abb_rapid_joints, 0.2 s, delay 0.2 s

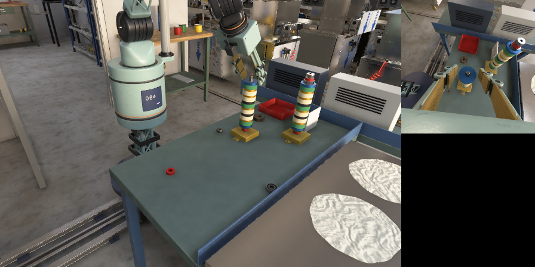R joints 4 30 119 48 49 42, 651 144 273, -6 57 -82, 100 9 0, 71. Torso joints 162. Camera 1252 -669 609, -63 58 -52, 67 74 2
MoveAbsJ [4.4,29.9,119.4,48.4,49.2,42.0], vmax, fine, tool0;
g_MoveTo 70.6;
Set_torso [162.2];

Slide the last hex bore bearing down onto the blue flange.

MoveAbsJ [6.0,29.7,119.0,47.1,50.2,41.9], vmax, fine, tool0;
